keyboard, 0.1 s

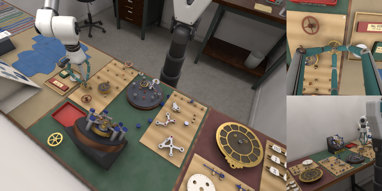R -257 627 556, 0 100 0, -52 0 86, 18, tips 0 -15 200, 13 8 199, -13 8 200. Camera 1547, 6 79 61, 100 -8 0

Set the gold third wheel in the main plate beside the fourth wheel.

> f3
